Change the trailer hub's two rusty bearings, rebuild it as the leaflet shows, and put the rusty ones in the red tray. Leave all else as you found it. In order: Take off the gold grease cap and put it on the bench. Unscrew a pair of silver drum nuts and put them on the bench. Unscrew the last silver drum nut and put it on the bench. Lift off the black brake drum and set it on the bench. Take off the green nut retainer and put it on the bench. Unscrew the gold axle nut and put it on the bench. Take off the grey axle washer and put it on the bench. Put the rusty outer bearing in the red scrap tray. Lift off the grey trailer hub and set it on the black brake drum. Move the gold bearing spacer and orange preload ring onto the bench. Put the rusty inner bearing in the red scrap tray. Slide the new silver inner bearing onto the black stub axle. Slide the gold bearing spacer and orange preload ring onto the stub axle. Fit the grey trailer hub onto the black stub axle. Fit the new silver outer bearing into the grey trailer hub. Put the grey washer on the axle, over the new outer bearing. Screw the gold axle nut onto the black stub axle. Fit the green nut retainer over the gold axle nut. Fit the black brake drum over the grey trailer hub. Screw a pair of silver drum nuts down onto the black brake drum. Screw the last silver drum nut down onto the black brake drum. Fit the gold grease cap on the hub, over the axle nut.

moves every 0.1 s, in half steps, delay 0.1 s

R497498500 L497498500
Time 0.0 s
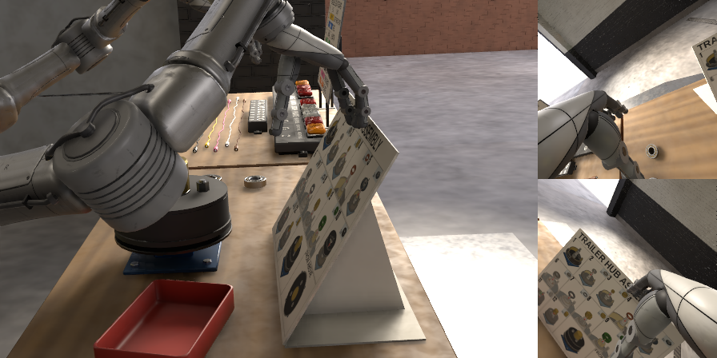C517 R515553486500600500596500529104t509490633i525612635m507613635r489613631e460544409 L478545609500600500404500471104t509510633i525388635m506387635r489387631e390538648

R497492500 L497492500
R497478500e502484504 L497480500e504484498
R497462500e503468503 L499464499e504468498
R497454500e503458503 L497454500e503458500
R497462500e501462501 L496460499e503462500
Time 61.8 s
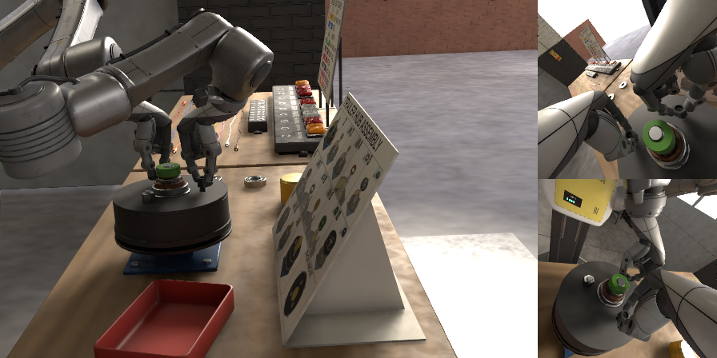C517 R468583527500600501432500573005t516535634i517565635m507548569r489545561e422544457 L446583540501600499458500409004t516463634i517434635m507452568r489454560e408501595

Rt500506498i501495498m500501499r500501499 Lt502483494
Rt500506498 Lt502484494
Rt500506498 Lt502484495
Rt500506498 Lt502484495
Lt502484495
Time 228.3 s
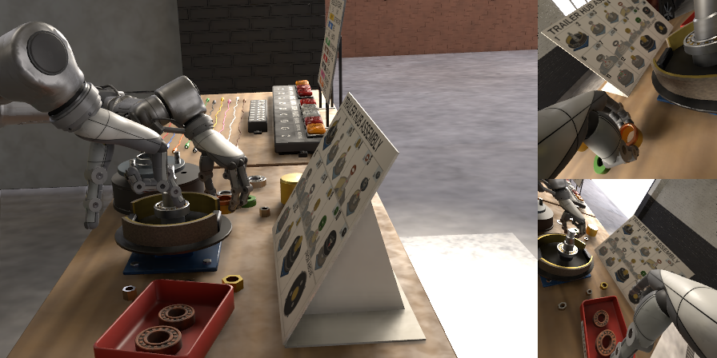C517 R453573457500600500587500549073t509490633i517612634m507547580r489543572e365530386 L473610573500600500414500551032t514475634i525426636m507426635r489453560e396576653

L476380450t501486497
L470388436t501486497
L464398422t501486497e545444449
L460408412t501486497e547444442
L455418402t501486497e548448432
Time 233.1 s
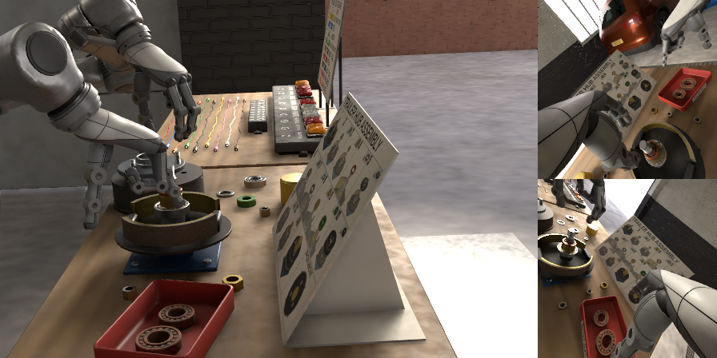C517 R453572457500600500587500549073t509490633i517612634m507547580r489543572e365530386 L454562527500600500414500551054t513484634i525414636m507414635r489456571e418547622

L499498501
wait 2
Lt500501500i500499500m499501499
Lt499507501i498492501m498515493
Lt497516501i495482501m498531476
Lt497522499i494477499m500535456
Lt497519498i493483497m501521458
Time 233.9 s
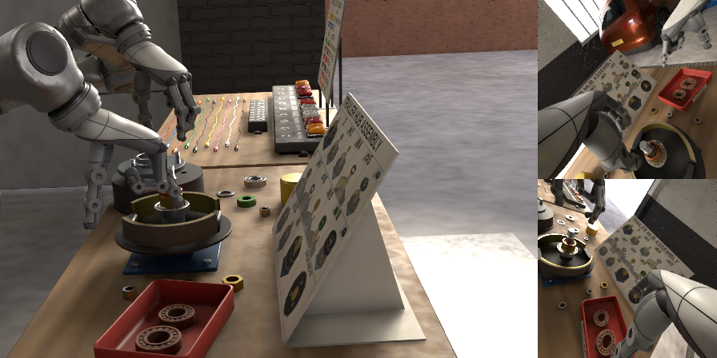C517 R453573457500600500587500549073t509490633i517612634m507547580r489543572e365530386 L454562527500600500414500551057t512491635i523405637m505430627r489456571e418547622

Lm501507472
hold
Lm501501494
hold
Lm500501498
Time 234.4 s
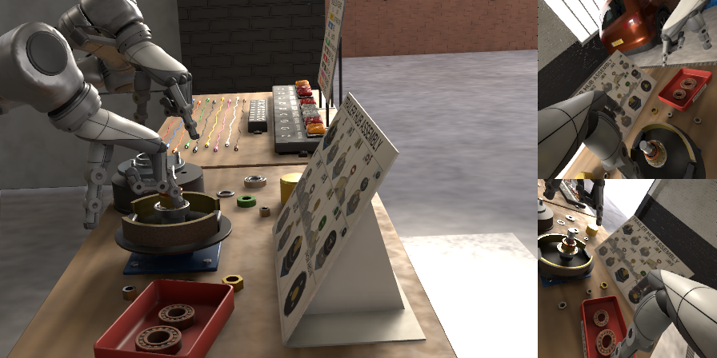C517 R453573457500600500587500549073t509490633i517612634m507547580r489543572e365530386 L454562527500600500414500551074t509510633i516388634m506452582r489456571e418547622

hold
R497496506t501505501i500494501 L496500507t501496501i500506502
R494492527t501508501i499491501 L492504528499498501500t501493501i500510502
R489486553504502501500t502511501i500489501 L487508557494496503500t502490501i500512501
R484480584511508503500t502511500i500489500 L480510591485490505500t502490500i500511500
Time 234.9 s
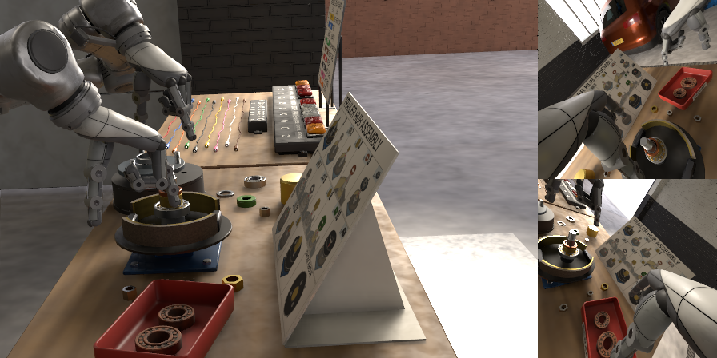C517 R452572460500600501587500549063t510496634i516605635m507547580r489543572e365530386 L453563530499600499414500550064t510505634i516396636m506453580r489456571e417547624

R481476604516512504500t502511500i500489500 L475510617475482506500t502490499i500509499
R478478617521516507500t502510500i500489500e550490531 L472508631469478509500t502491500i500509500
R476482618526518508500t502510500i500495500 L472506634466476509500t502491500i500510500
R476486618527518506500t501504500i500495500 L471506632466476512500t501495500i500505500
R476490618527518506500t501503500i500496500 L469506631466476512500t501496500i500504500
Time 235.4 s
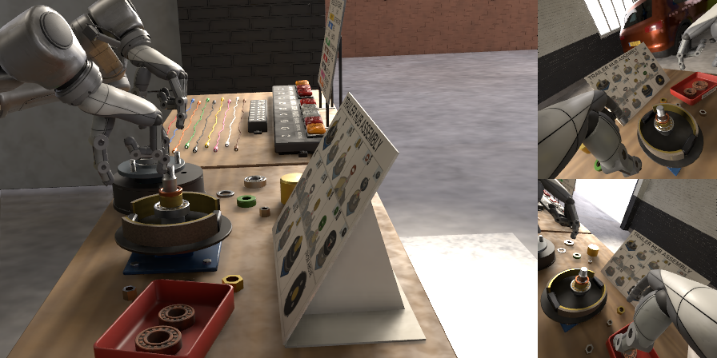C517 R448567488496598518593497537040t512512634i516590635m507547580r489543572e376528393 L447565559496597475406505534041t512490634i516412636m506453580r489456571e399557653

R478496617528518505500t500501500i500497500 L469510631466476512500t501496500
R478500617527518506500t501510499i501490499m500500498r500500498 L471516629468476511500
R477504608527518506500t500501500i500499500m500501500r501500500 L472522620469478509500t500501500e335476572
R480508600524516506500t500502500i500496500m500501500 L475528608472480509500t500498500i500505500m500500499e343444549
R481512587523514505500t499497500i499504500m500500501r500500501 L477530594476482508500t500501500i500500499m501500500
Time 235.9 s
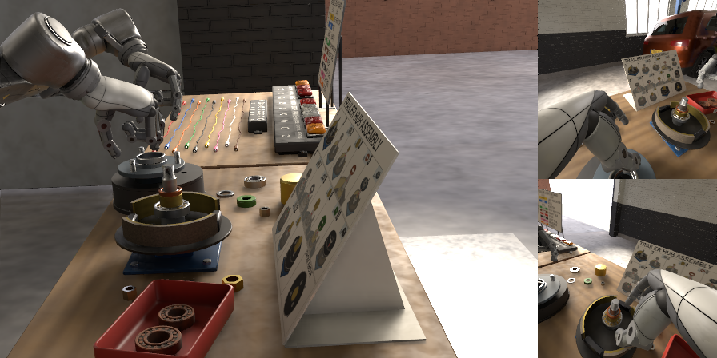C517 R443567518496591540598495521031t513518634i517583635m507547580r489543571e393531405 L440569590496585447401504514037t513487634i516414636m506453580r489456571e360558678

R484514575518512504500t500499500e549526550 L481532575480484506500t500501500i500500499e397444513
R485514565516512504500i500503500e544526547 L483536564483486506500t500499500i500497500e432502510
R486516567516512504500e545530551 L483538564483488506500e452576513
R484524584520514505500e554548568 L482548571485490505500m499500500e455610515
R480534602526516505500e562566586 L481554570487490505500e456598508
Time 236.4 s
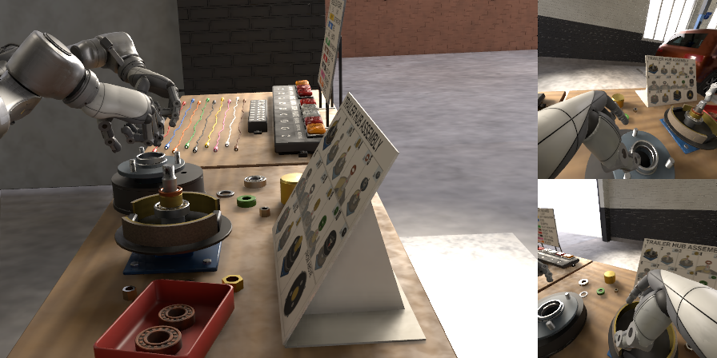C517 R439570538497584554600497509034t513516634i516586635m507547580r489543571e406538418 L436577609500574433400500501036t513485634i516414635m507453580r489456571e334553683

R477544608526516505500e559576600 L483550556493494504500
R477552602524516506500e551586603 L488536536497498503500
R480552588518512504500e539578595 L493520516e496518499
R484548575513508501500e528564584
R486536556508504500500e517544566
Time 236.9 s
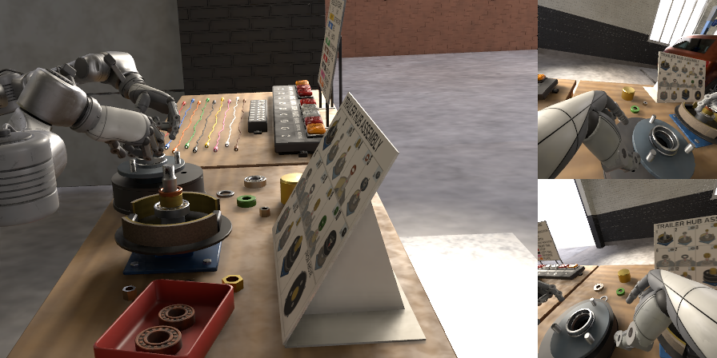C517 R434582565501573569600501497034t513516634i516586635m507547580r489543571e419555442 L434586620501570429400498497035t513485634i516413635m506453580r489456571e326570684

R488526539
R493512519
R496504504500502500500
hold
hold
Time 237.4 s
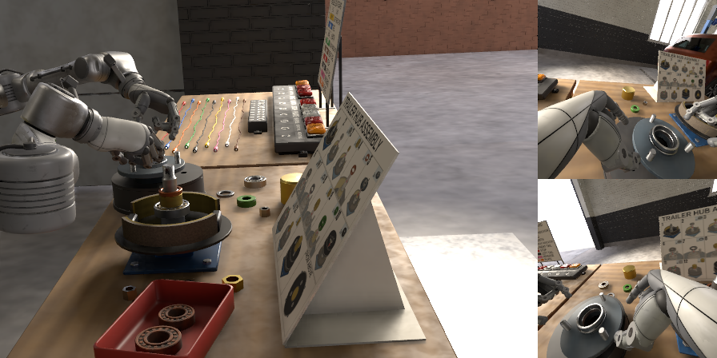C517 R433587572502571570600502495034t513516634i516586635m507547580r489543571e422562451 L434587620501570429400498497035t513485634i516413635m506453580r489456571e326570684

R499498499
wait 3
L497498497
R498498496
L497498497
hold
hold
R499520504 L498520493
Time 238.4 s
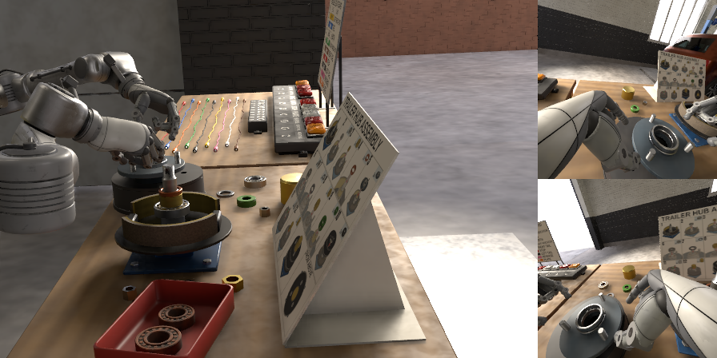C517 R433587572503571570600502495034t513516634i516586635m507547580r489543571e422562451 L434587619501570429400498497035t513485634i516413635m506453580r489456571e326570684

R500542508 L498542487
R500556514 L500554483
R500550517e499538516 L499550480
R498536520 L497534477
R498516520 L495516476
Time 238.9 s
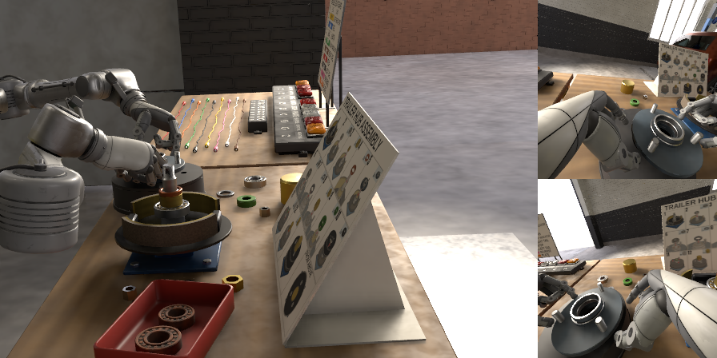C517 R434597575502571570600502495034t513516634i516586635m507547580r489543571e422570454 L434598616500570429400497497035t513485634i516413635m506453580r489456571e326573684

R495504520 L494506475
R495500520 L495500476
R496498513 L497498483i501502500
Lt500498500i501504500m500500498r500500499
Rt500504500i501496500m500500499r500500499 Lm500500497r500500498
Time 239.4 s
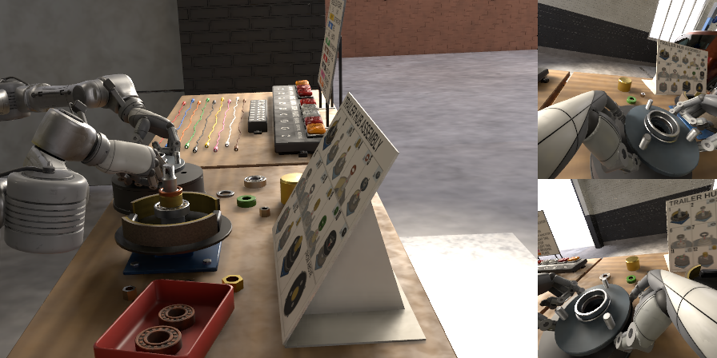C517 R433600580502571570600502495038t512513634i515588635m507547580r489543571e422572459 L434600612500571429400497497038t512487634i515412635m506453579r489456571e327574683

Rm500500498r500500498 L496494493r500500497
Rm500500497r500500497 Lm500500498
R496488504m500500497r500501497 L496490493
R496484504 L496486493
R496476502 L497478492
R497468500 L497470492
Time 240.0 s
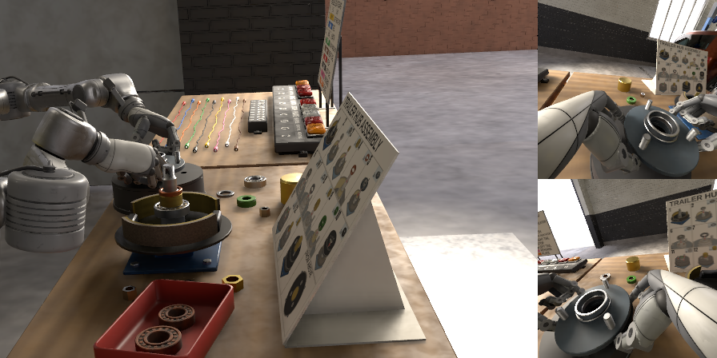C517 R433599580502571570600502495038t512513634i515588635m507547577r489544568e422572459 L434599612500571429400497497039t512487634i515412635m506453577r489456568e327574683

R498456496e504466498 L498456487
R500444489 L501444479
R504432473 L506432464
R509426459 L509426450
R513426446e493446446 L511426436
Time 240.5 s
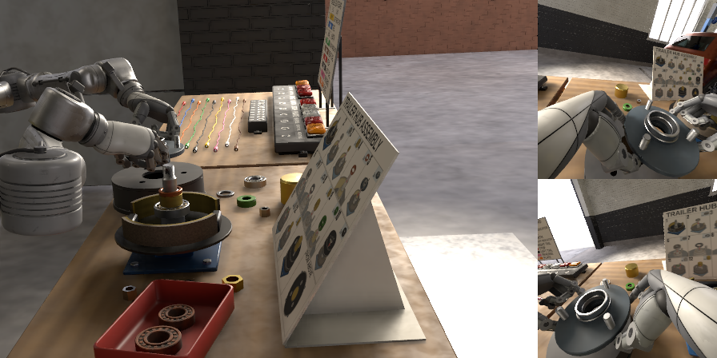C517 R435588576502571570600502495038t512513634i515588635m507547576r489544568e422565456 L435588608500571429400497497039t512488634i515412635m506453577r489456568e330568684

R517430436501498499500e486448434 L515432426
R518436429e480454426 L518438420499498499500
R518440426 L519440416
R519450422 L519448413
R521452420 L520452412
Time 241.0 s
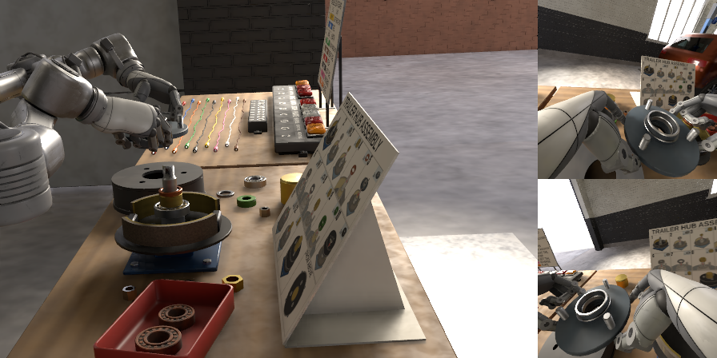C517 R440574558502571570600502495038t512513634i515588635m507547576r489544568e418554438 L440574590500571429400497497039t512488634i515412635m506453577r489456568e345559682

R520456417 L520458409
R520460417e456472422 L519460408
R520464415e450472422 L520464406
R520468415e447478425 L522468405
R520474415e446482432 L522476405
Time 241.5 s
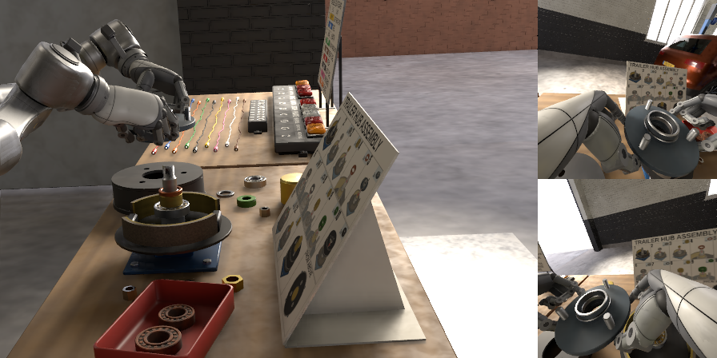C517 R446567536502571570600502495038t512513634i515588635m507547576r489544568e407548417 L446567569500571429400497497039t512488634i515412635m506453577r489456568e371566673

R520480417 L519480408
R518488423 L518488415
R515494432 L515496423
R513506446 L512508435
R509514459 L510516449499498499500
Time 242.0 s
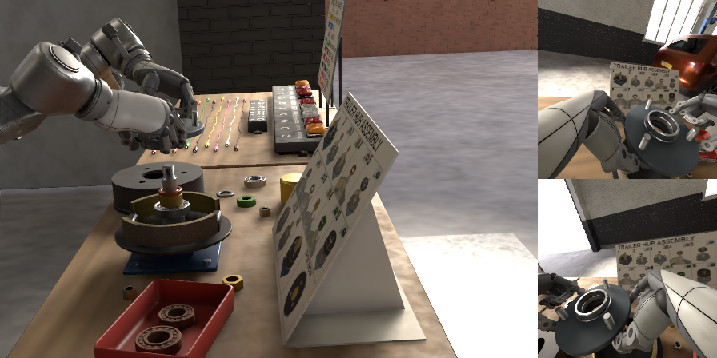C517 R452566516502571570600502495038t512513634i515588635m507547576r489544568e393545401 L452566549500571429400497497039t512488634i515412635m506453577r489456568e393570658

R504522476 L503524467
R500526492 L498528482
R496532502 L497532492
R494536506 L496536496
R494538506 L496538496
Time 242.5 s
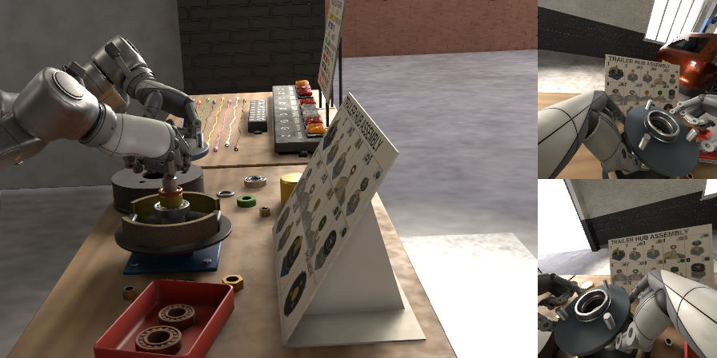C517 R454574511502571570600502496038t512513634i515588635m507547576r489544568e389550396 L453574543501571429400497496039t512488634i515412635m506453577r489456568e397577653

R496536504 L496538496
R496530504e504520501 L497530494
R494522506e504516501 L496524496
R494508506 L496510496
hold
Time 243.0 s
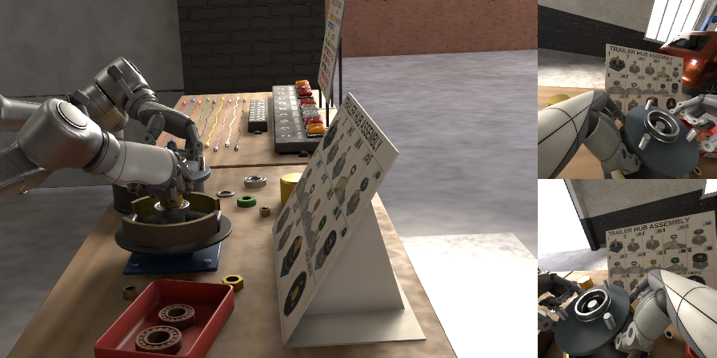C517 R453584511502571570600502495038t512513634i515588635m507547576r489544568e389557396 L453584543501571429400497496039t512488634i515412635m506453577r489456568e394584653

hold
hold
hold
R496496507 L497496497
R496500507 L499502499
R496508507 L499510499
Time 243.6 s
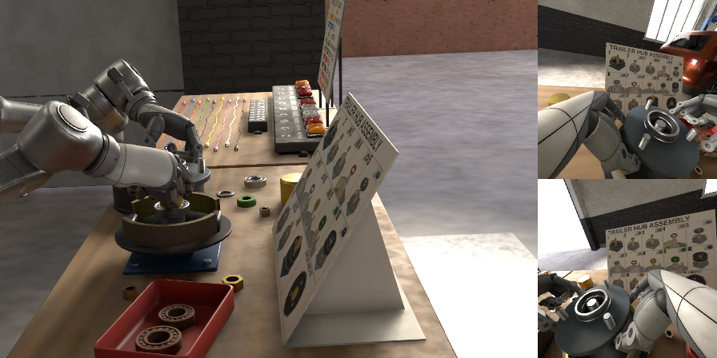C517 R453585511502571570600502495038t512513634i515588635m507547576r489544568e389558396 L453585543501571429400497496039t512488634i515412635m506453577r489456568e394585653

R496512507 L497514497
R496514504 L496514496
R496514504 L496514496
R496514504 L496514496
R494514506 L497516497
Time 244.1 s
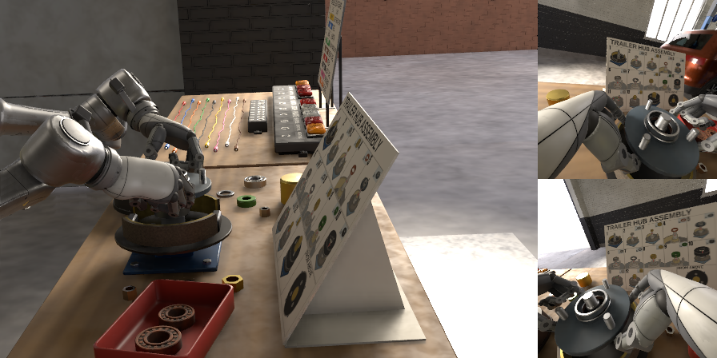C517 R454590511502571570600502495038t512513634i515588635m507547576r489544568e389562396 L454589544501571429400497496039t512488634i515412635m506453577r489456568e393589653

R494512506 L497516497
R497510506 L496512496
R496504504 L496504496
hold
hold
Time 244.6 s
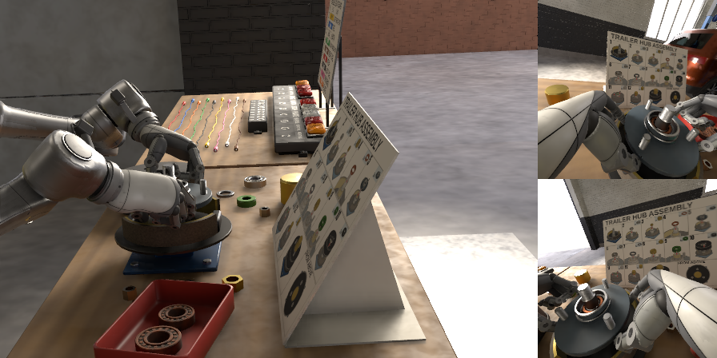C517 R454595511502571570600502496038t512513634i515587635m507547576r489544568e389566396 L453595544501571429400497496039t512488634i515412635m506453577r489456568e391593653

hold
R498490493i501498500 L499492507t500497500i501503500
R500486483t499500500i501501500m500500501r500499501 L501486520t499500500i501500500m500500501r500500501
R499468472t500496500i501505500m500500503r500499503 L501470531t499503500i501495500m500500503r500500503e486468523
R498450468t499494500i500507500m500500504r500499504 L501452534t499505500i501493500m500500504e489454526
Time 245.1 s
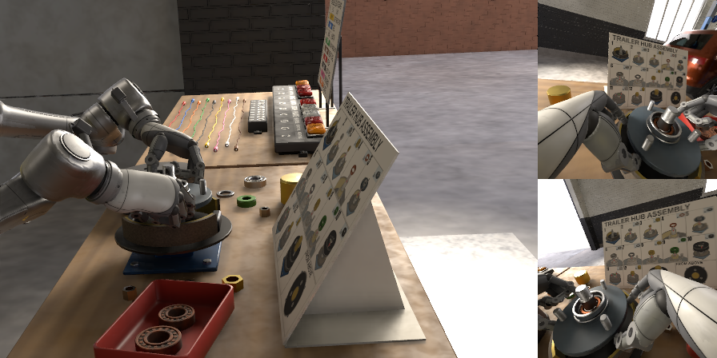C517 R454594509502571571600502496037t513514634i516587635m507547577r489544568e388565395 L454593546501570429400497496038t512487634i516413635m506453577r489456568e390592654

R499436475t499495500 L499436524e499446521
R500432486m500500501r500500501 L498432514i500498500m500500501r500500501e509448511
R500434494 L500434506e514454502
R497446497 L500446503e513466498
R496468499 L499466501
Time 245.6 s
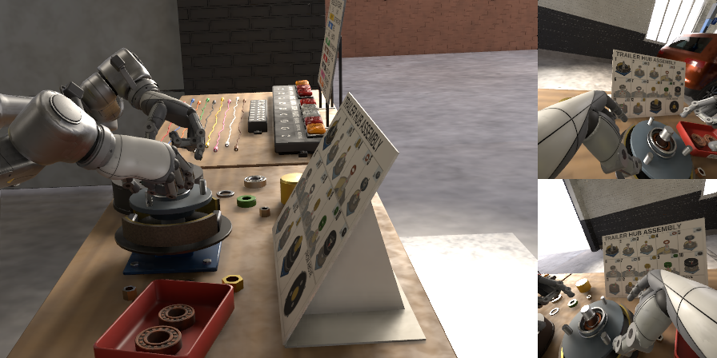C517 R454578504502571571600502495046t512508634i516594635m507547580r489543571e383553392 L454578550501570429400497496046t512492634i516406635m506453580r489456571e390580659

R497486500
hold
hold
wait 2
R497498503
hold
